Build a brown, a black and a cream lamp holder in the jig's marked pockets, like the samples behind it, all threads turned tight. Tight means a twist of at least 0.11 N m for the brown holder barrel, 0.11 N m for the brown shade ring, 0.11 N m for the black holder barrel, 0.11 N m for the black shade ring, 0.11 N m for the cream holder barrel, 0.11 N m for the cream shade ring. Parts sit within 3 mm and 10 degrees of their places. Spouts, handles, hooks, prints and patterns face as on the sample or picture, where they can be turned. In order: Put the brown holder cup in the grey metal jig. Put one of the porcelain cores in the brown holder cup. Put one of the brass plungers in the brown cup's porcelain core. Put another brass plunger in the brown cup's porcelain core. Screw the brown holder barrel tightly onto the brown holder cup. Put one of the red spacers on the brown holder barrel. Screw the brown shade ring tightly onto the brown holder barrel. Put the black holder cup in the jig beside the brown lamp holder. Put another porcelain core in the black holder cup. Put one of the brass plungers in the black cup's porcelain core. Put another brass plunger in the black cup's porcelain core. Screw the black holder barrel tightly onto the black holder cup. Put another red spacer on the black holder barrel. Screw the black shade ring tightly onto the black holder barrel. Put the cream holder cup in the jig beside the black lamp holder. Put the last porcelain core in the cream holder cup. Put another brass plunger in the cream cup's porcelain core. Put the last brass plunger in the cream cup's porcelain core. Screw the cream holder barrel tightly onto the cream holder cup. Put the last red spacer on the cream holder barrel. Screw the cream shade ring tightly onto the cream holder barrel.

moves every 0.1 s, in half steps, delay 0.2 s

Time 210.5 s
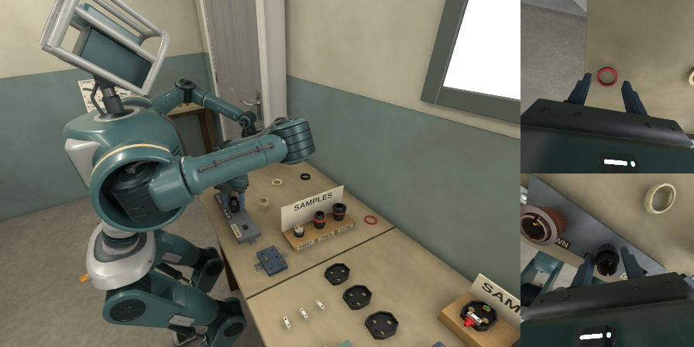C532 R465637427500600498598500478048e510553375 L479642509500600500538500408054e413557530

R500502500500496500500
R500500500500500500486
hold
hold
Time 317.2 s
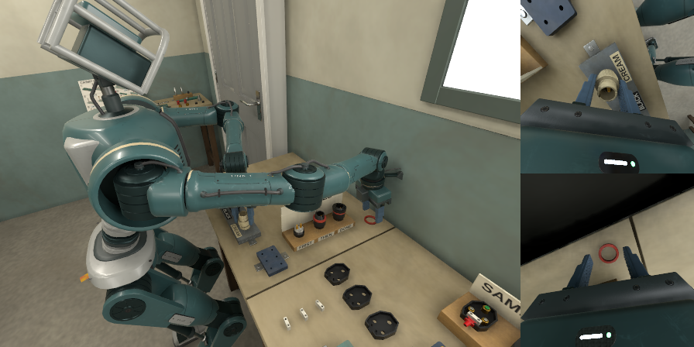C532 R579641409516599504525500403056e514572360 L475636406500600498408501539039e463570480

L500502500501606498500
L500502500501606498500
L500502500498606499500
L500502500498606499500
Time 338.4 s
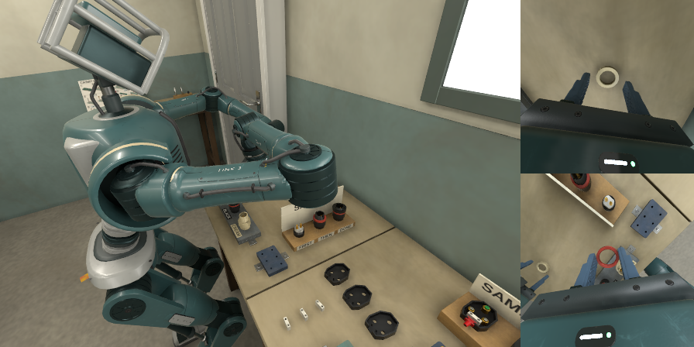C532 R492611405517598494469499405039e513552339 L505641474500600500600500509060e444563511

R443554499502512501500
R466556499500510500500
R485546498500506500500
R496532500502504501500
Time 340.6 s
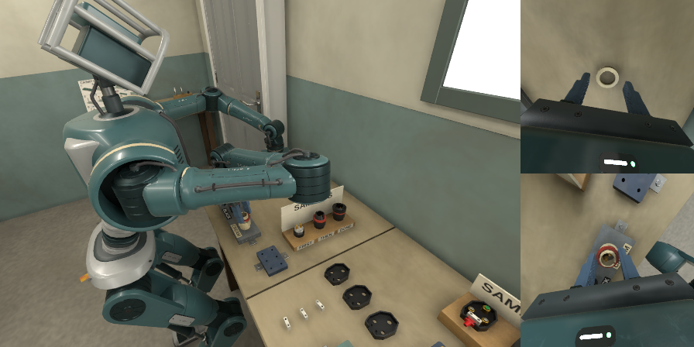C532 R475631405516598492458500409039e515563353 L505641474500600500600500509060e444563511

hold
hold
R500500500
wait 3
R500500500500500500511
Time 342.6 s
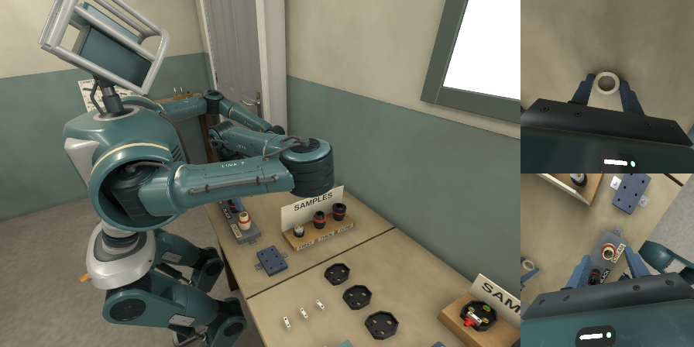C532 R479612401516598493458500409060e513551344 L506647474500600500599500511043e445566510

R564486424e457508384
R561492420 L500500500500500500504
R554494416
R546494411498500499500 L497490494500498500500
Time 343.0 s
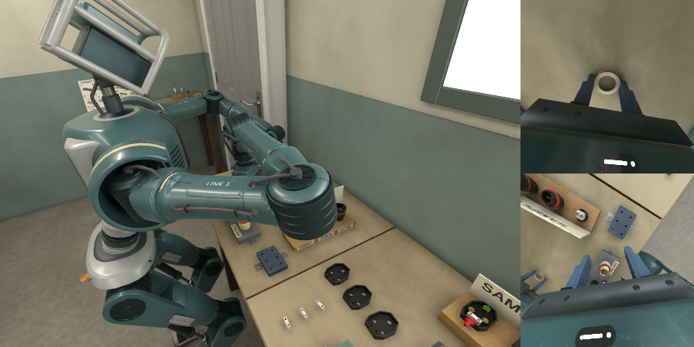C532 R492605386515599493458500409060e506551319 L506647474500600500599500511042e445566510

R538492408 L493478484500492500500
R526492404 L484468465500484500500
R518494402 L473464440500476500500
R515508404 L465466421500472500500
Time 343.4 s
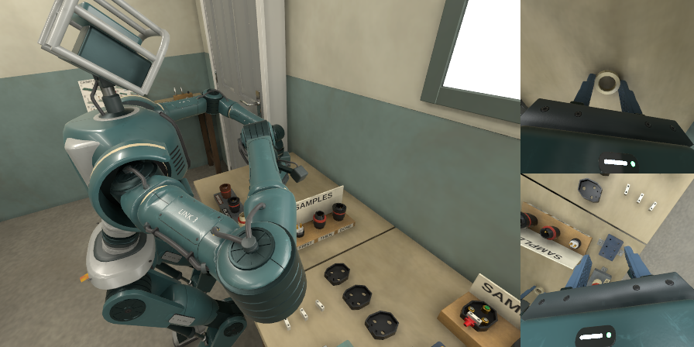C532 R502603367515599493458500409060e491557297 L505645472500600500599500513042e445565510

R512530409 L462468415499470502500
R507554425 L460472414499468502500
R505576447 L460470414500466500500
R503584467 L460470411500468500500
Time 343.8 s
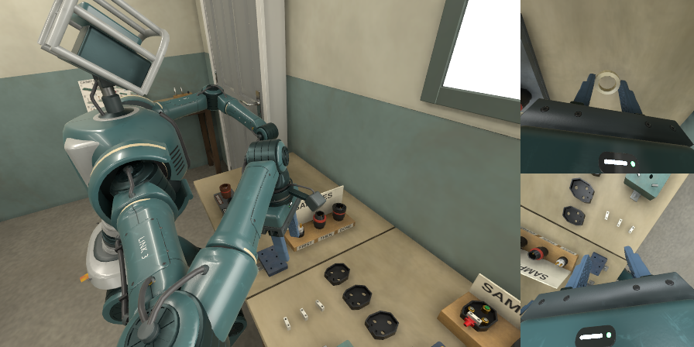C532 R505605346515599493458500409060e469563281 L498637456500600500594500533042e447560507

R503578483e482508494 L460472411499468502500e530476457
R501562494 L460472414499468502500
R501548498 L460470414500468500500
R498530499 L462472415500468500500
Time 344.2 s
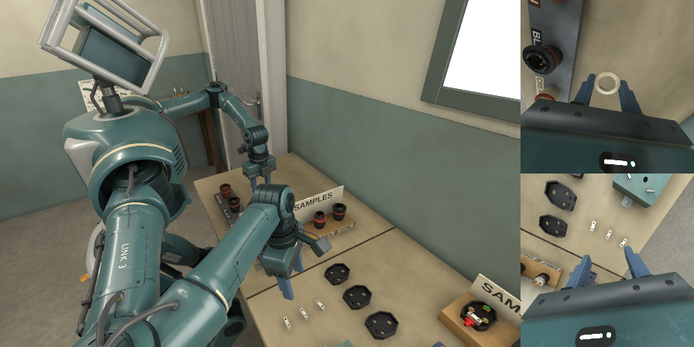C532 R506623338515599493458500409060e459565278 L489630436500600499583500555042e453556499

L462476415500468500500
L465484421500472500500
L471494434498476499500
L479508453497482501500
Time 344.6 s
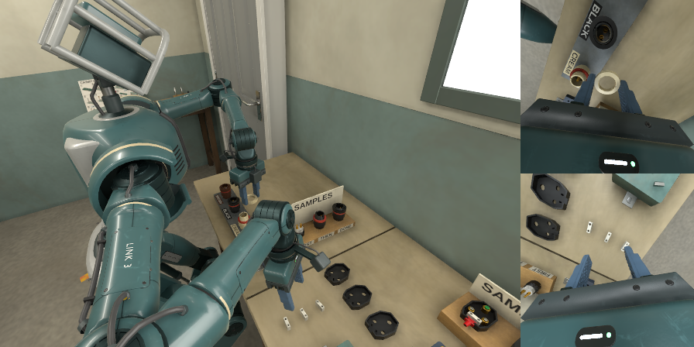C532 R506630338515599493458500409060e459565278 L481624417500600499567500574042e459551487

R500500500 L487518474499490502500
L494518490500494500500
hold
hold
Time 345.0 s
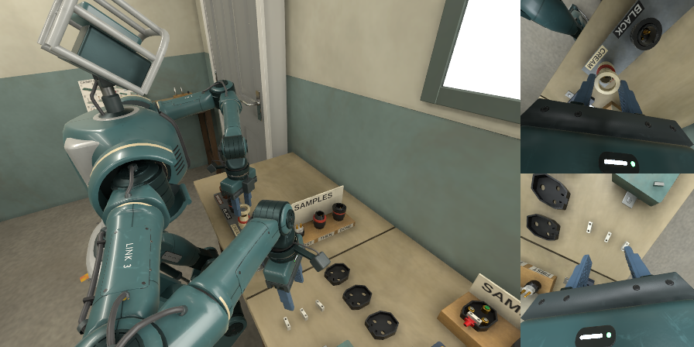C532 R506630338515599493458500409060e459565278 L476625406500600499557501582042e463552478

hold
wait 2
L502504501
L502508501
L500510500
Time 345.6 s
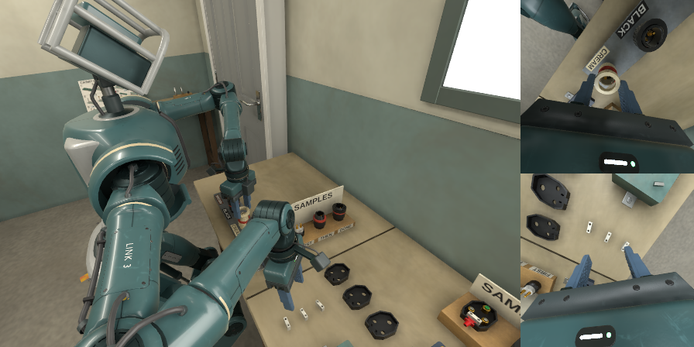C532 R506630338515599493458500409060e459565278 L475626405500600499556501583042e463552478

L500510500
L500510500
L500510500
L500510500
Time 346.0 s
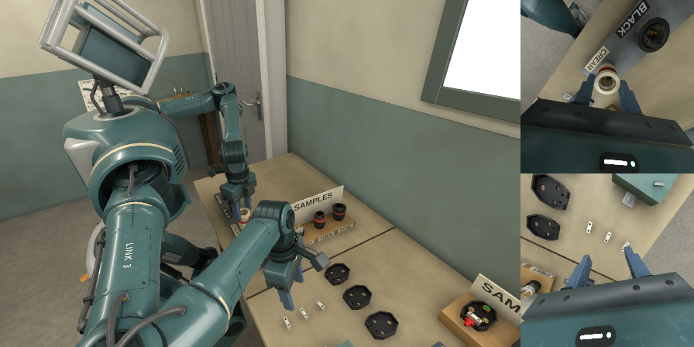C532 R506630338515599493458500409060e459565278 L476628406500600499556501583042e463554478

L500510500
hold
hold
L500506500500542500500
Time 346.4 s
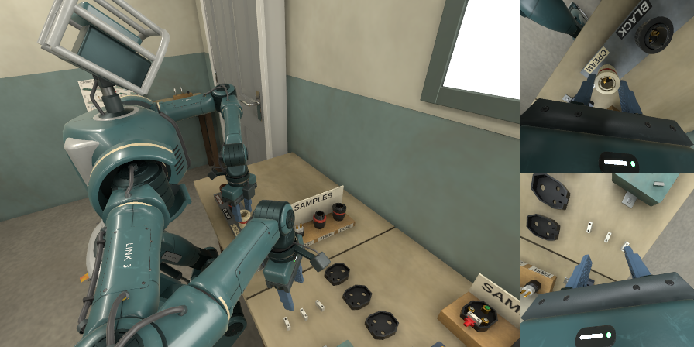C532 R506629338515599493458500409060e459565278 L475630406500600499556501583042e463555478

L500506500500582500500
L500506500500596500500
L500506500500598500500
L500506500500600500500
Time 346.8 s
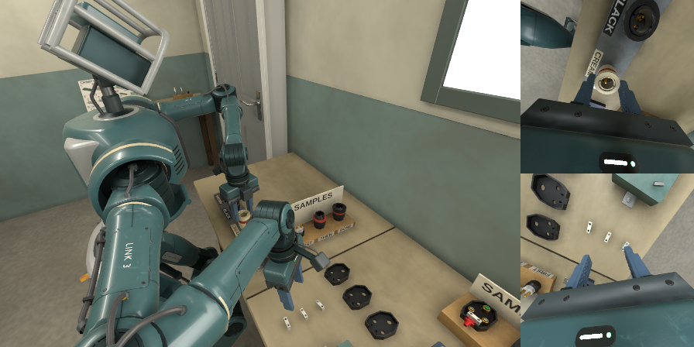C532 R506630338515599493458500409060e459565278 L475630406500600499583500555042e463555478

L500506500500600500500
L500506500500598500500
L500506500500598500500
L502506501500598500500
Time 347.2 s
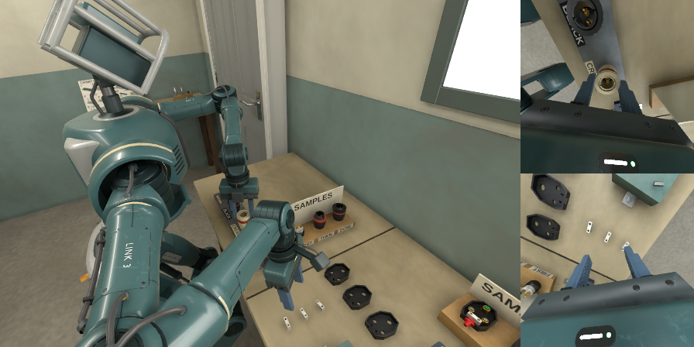C532 R506630338515599493458500409060e459565278 L475630406500600499599499484042e463556478

L502506501500600500500
L500506500500600500500e500498500
L500506500500598500500
L500506500500598500500
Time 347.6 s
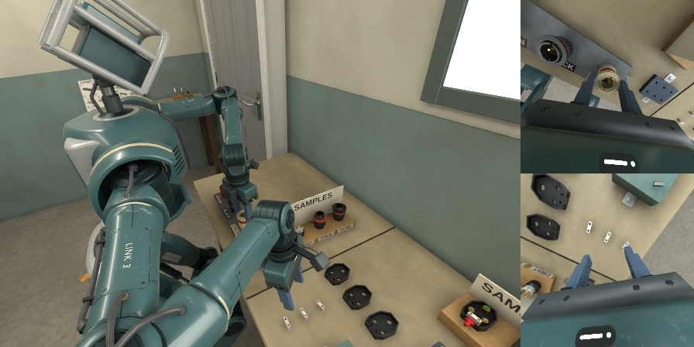C532 R506630338515599493458500409060e459565278 L476630406500600499562499421042e463557478

L502506501500598500500
L502506501500598500500
L500506500500598500500
L500506500500598500500
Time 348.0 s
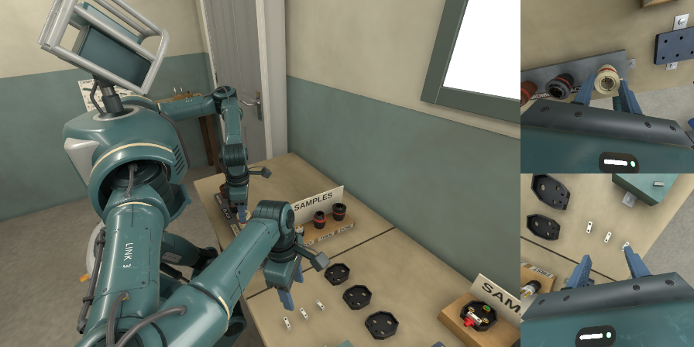C532 R506630338515599493458500409060e459565278 L476630406500600498492499400042e463557478

L502506501500598500500
L502506501500598500500
L502506501500592500500
L502506501500558500500
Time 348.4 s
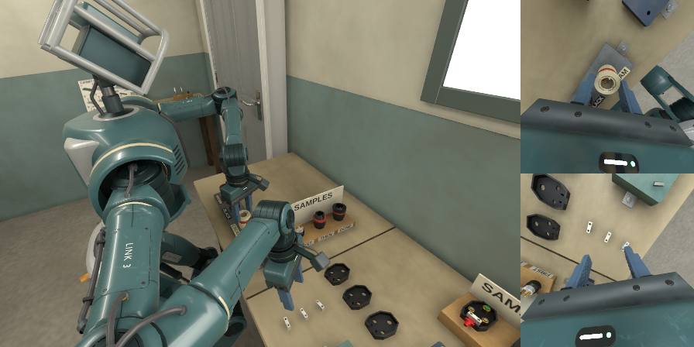C532 R506630338515599493458500409060e459565278 L476630406500600498427499432042e463557478

L500506500500522500500
hold
hold
L500500500
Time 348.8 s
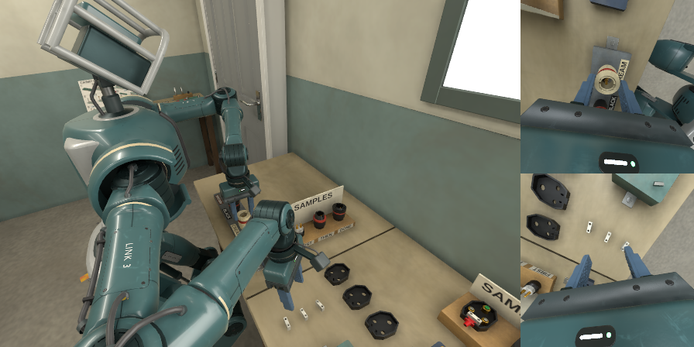C532 R506630338515599493458500409060e459565278 L475630406500600499408499461042e463558478

hold
hold
hold
L500500500500500500510
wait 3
L500500500500496500500
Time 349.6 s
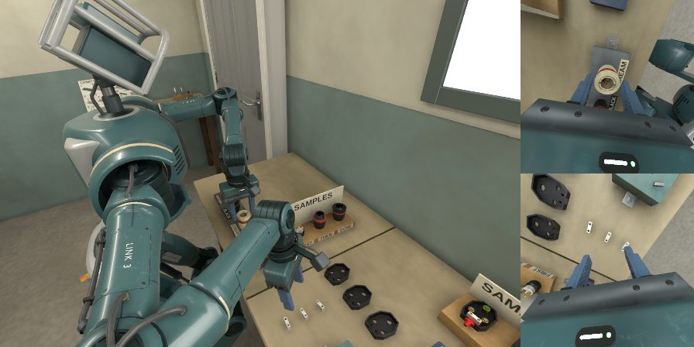C532 R506630338515599493458500409060e459565278 L475630406500600499408499461053e463558478

L502502501500464500500
L502504501500420500500
L500504500500398500500
L500502500500394500500
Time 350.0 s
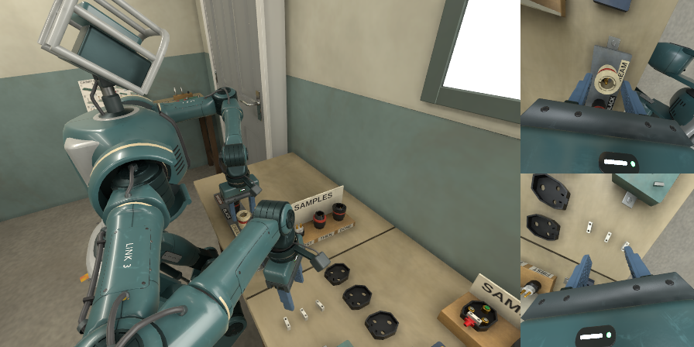C532 R506630338515599493458500409060e459565278 L476630406500600499413499451052e463558478

L500500500500394500500
L500500500500394500500
L500500500500394500500
L500500500500394500500
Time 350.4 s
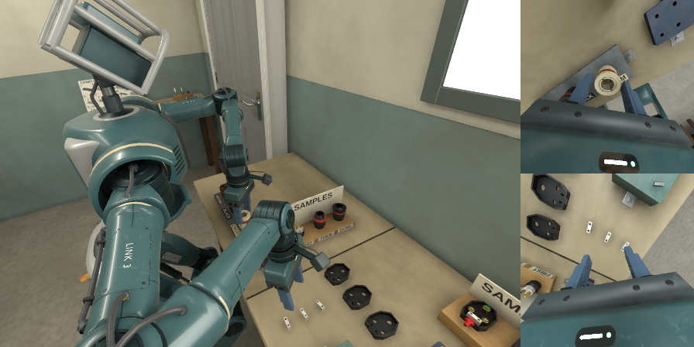C532 R506630338515599493458500409060e459565278 L476631406500600499474499404052e463558478

L500500500500394500500
L500500500500394500500
L500500500500394500500
L500500500499394502500
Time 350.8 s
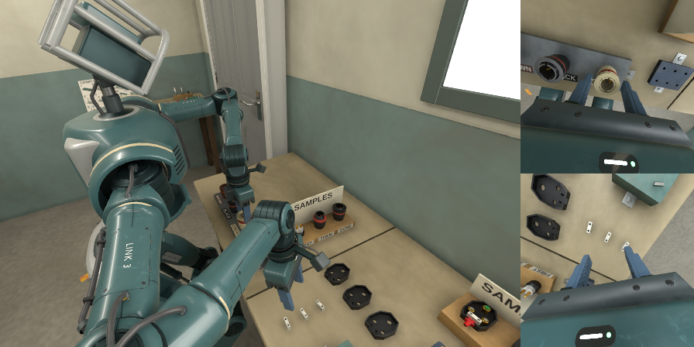C532 R506630338515599493458500409060e459565278 L476631406500600499552499415052e463558478

L500500500499394502500
L500500500500392500500
L501500498500392500500
L500500500500394500500
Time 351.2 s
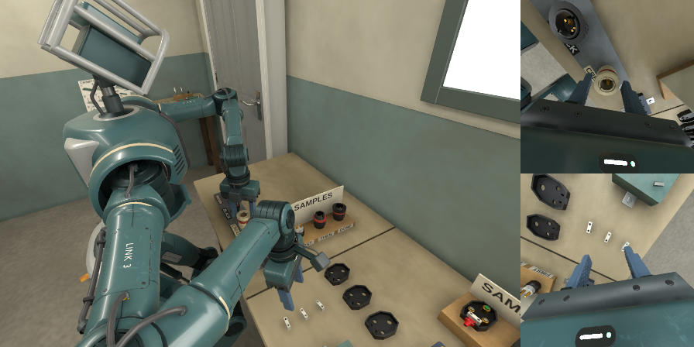C532 R506630338515599493458500409060e459565278 L476631406500600498598500479052e463558479

L500500500500394500500e500490496
L500500500500394500500
L500500500500394500500
L500502500502394501500
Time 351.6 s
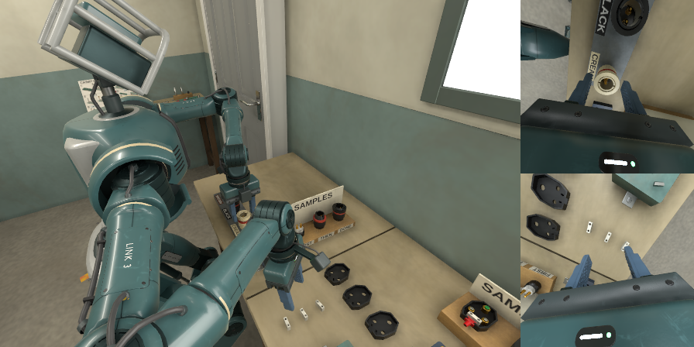C532 R506630338515599493458500409060e459565278 L476631406500600498582501557052e463557478

L500502500502394501500
L500500500500394500500
L500498500500394500500
L500500500500394500500
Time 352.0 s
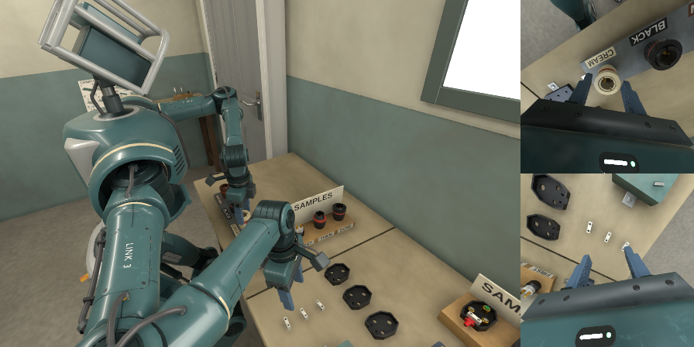C532 R506630338515599493458500409060e459565278 L476631406500600499516501599052e463557478

L500500500500394500500
L500500500500394500500
L500500500500394500500
L500500500500396500500
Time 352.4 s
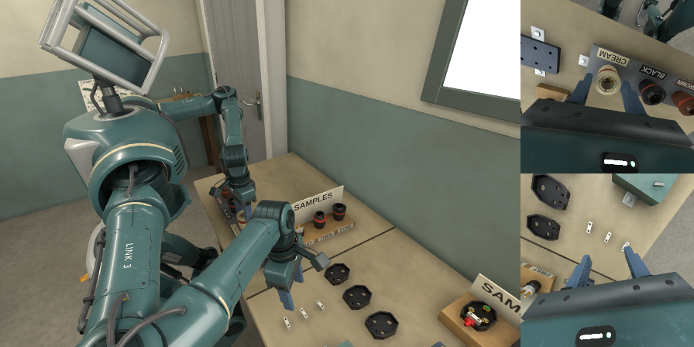C532 R506630338515599493458500409060e459565278 L476631406500600498439502579052e463556478

L500500500500430500500
L498500499500472500500
hold
L500500500500500500486
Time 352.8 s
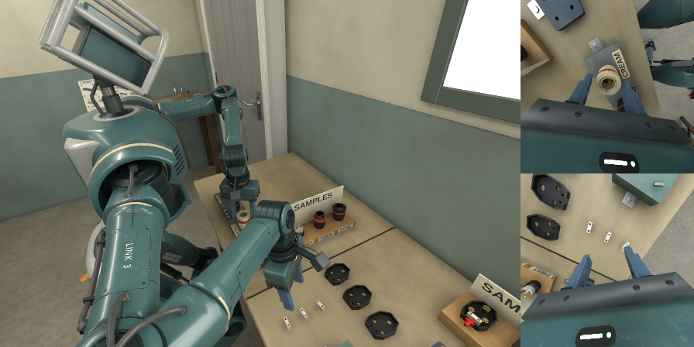C532 R506630338515599493458500409060e459565278 L476631406501600499402501521052e463556478

hold
hold
hold
L500500500499504502500
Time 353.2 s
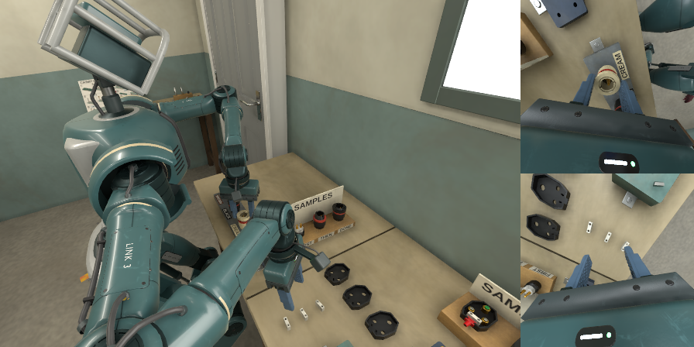C532 R506630338515599493458500409060e459565278 L476631406501600499402501519043e463556478

L500500500500538500500
L500500500500580500500
L500500500500600500500
L500500500500604500500
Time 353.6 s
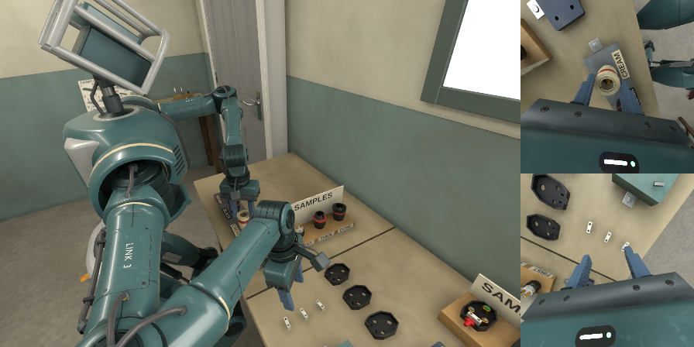C532 R506630338515599493458500409060e459565278 L476631406500600498405501531043e463556478

L500500500500606500500
L500500500500608500500
L500500500500608500500
L500500500500606500500
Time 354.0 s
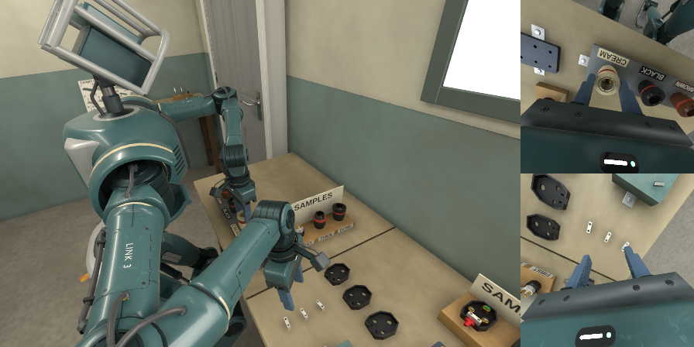C532 R506630338515599493458500409060e459565278 L476631405500600498454501589043e463557478

L502500501500606500500
L502500501498606499500e499494502
L502500501498606499500
L500500500501606498500
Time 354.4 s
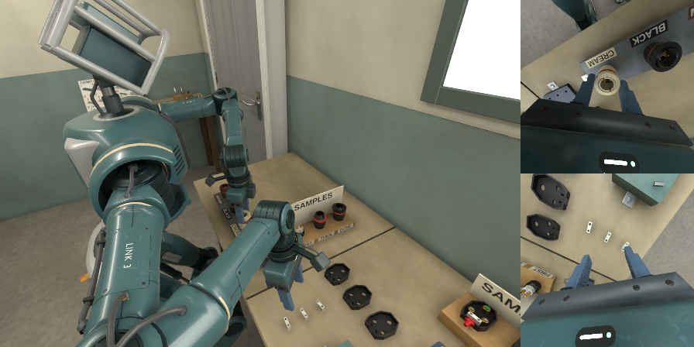C532 R506630338515599493458500409060e459565278 L476631405499600499534502594043e463558478

L500500500501606498500
L502500501500608500500
L502500501498606499500
L502500501499606497500
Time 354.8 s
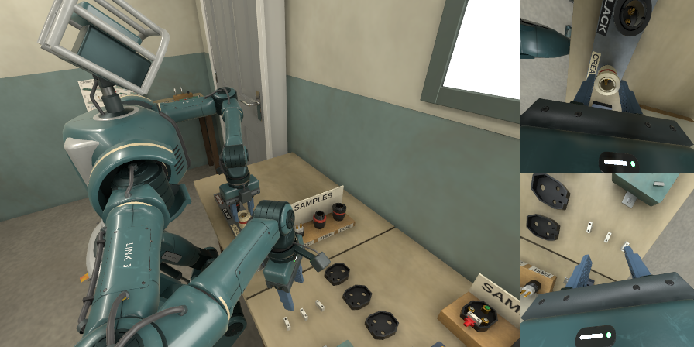C532 R506630338515599493458500409060e459565278 L475631405500600499591501541043e463558478

L500500500501606498500
L500500500500606500500
L500500500500606500500
L501500498498608499500
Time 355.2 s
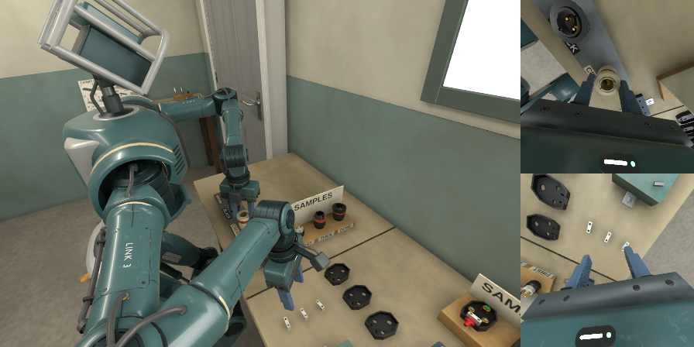C532 R506630338515599493458500409060e459565278 L475631406500600499592500462043e463558478

L501500498498608499500
L501500498500606500500e500494500
L500500500500606500500
L500500500498606499500
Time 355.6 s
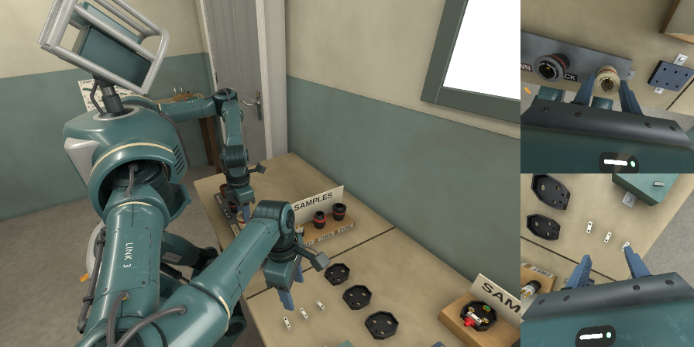C532 R506630338515599493458500409060e459565278 L476631406500600499535499406043e463559478

L500500500498606499500
L500500500500608500500
L501500498500608500500
L500500500500604500500
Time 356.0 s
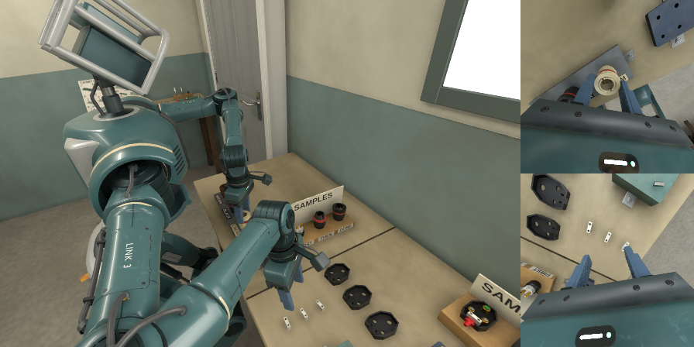C532 R506630338515599493458500409060e459565278 L476631406500600499457499410043e463558478

L500500500500570500500
L500500500500526500500
hold
hold
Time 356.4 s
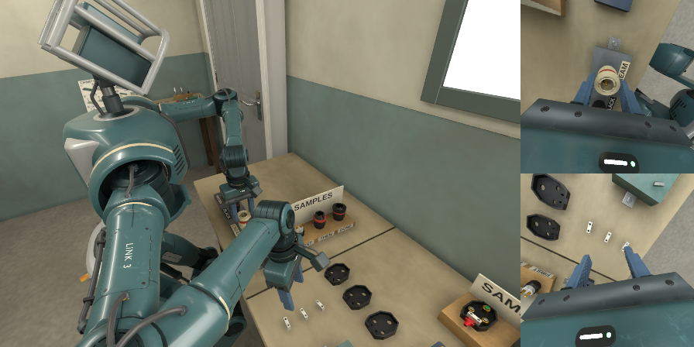C532 R506630338515599493458500409060e459565278 L476631406500600499409499459043e463559478

L500500500500500500510
L500500500500500500509
hold
hold
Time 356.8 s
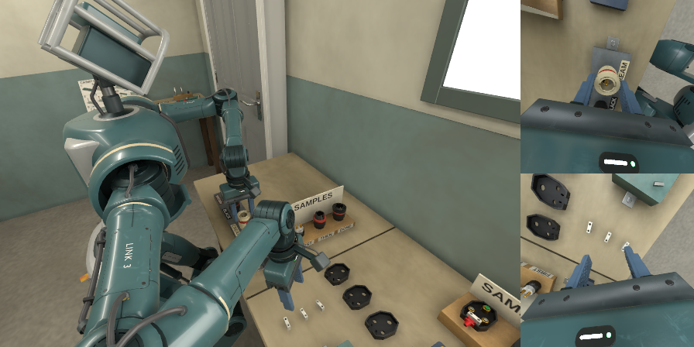C532 R506630338515599493458500409060e459565278 L476631406500600499408499461047e463559478

L500500500500484500500
L500500500500442500500
L500500500500408500500
L500500500500396500500e500494500
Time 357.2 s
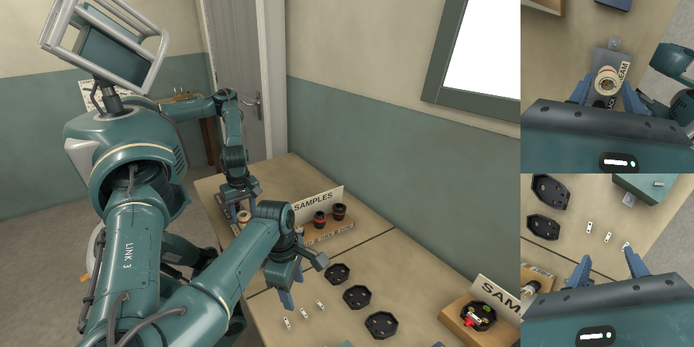C532 R506630338515599493458500409060e459565278 L476631406500600499413499451052e463559478

L500500500500394500500
L500500500500392500500
L500502500500392500500
L500500500500394500500
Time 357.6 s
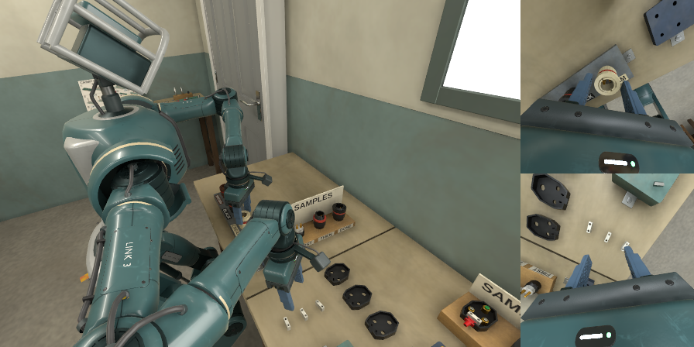C532 R506630338515599493458500409060e459564278 L476631406500600499473499404052e463558478

L500500500500394500500
L500500500499394502500
L500500500499394502500
L500500500500394500500
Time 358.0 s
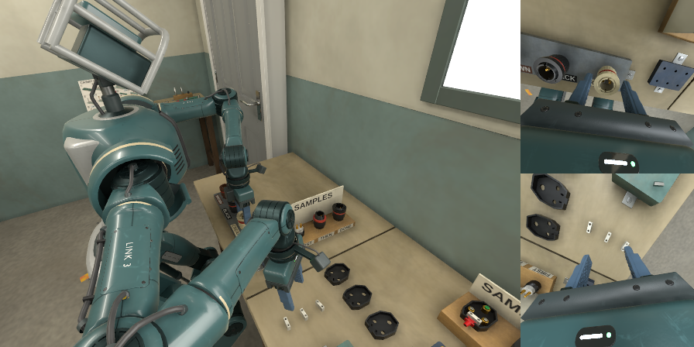C532 R506630338515599493458500409060e459564278 L476631406500600499552499414052e463558478

L500500500500394500500
L500500500500394500500e500492496
L500500500500392500500
L500500500500394500500
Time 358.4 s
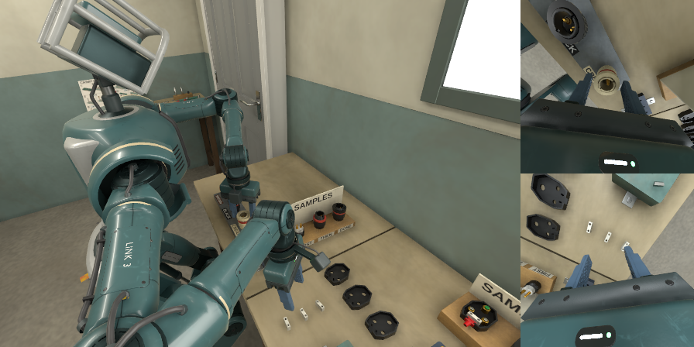C532 R506630338515599493458500409060e459564278 L476631406500600498598500479052e463559478

L500500500500394500500
L500500500500394500500
L500500500500394500500
L500500500500394500500
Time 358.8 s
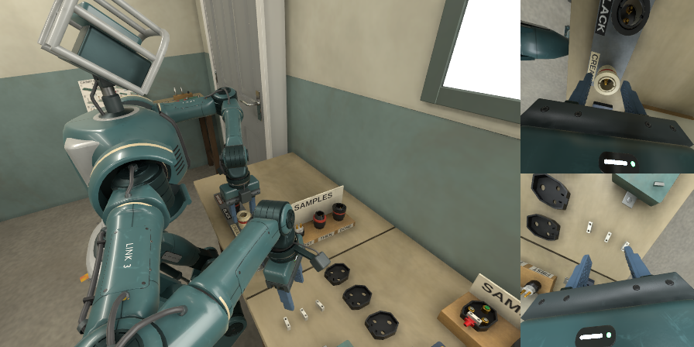C532 R506630338515599493458500409060e459565278 L476631405500600498583501556052e463558478

L500500500502394501500
L500500500502392501500
L500500500500392500500
L500500500500394500500
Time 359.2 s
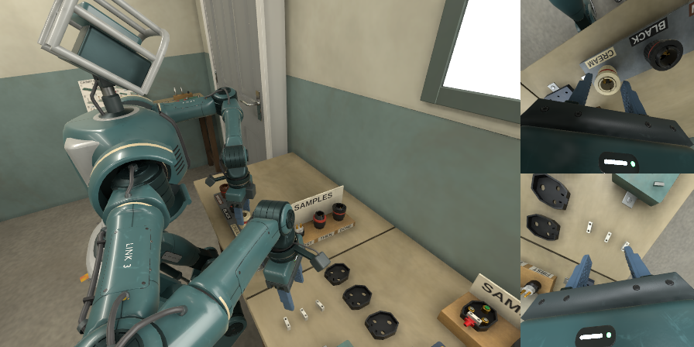C532 R506630338515599493458500409060e459565278 L476631405500600499516501599052e463558478

L500500500500394500500
L500500500500394500500
L500500500500394500500
L502500501500394500500
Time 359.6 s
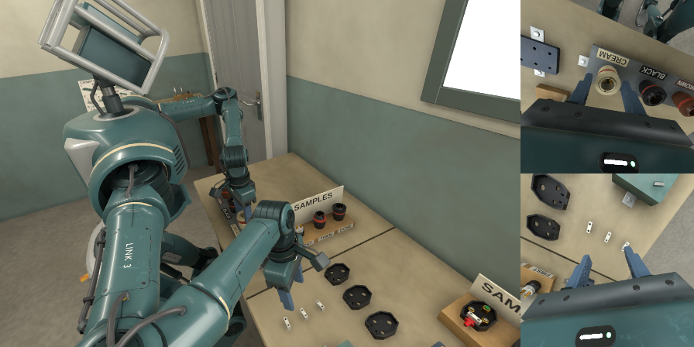C532 R506630338515599493458500409060e459565278 L476631405500600498439501579052e463558478

L500500500500410500500
L500500500500452500500
hold
hold
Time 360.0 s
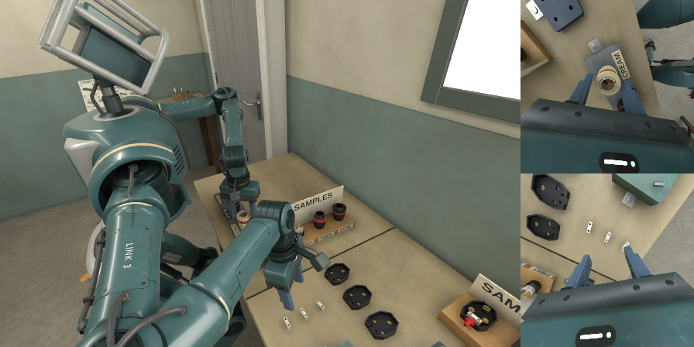C532 R506630338515599493458500409060e459565278 L476631405500600498402501521052e463557478

L500500500500500500486
hold
hold
hold
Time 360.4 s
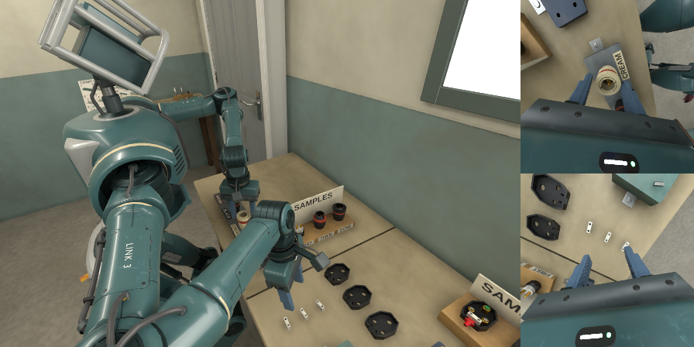C532 R506630338515599493458500409060e459565278 L476631405500600499402501519047e463557478

L500500500500518500500
L500500500500560500500
L500500500500592500500
L500500500500604500500
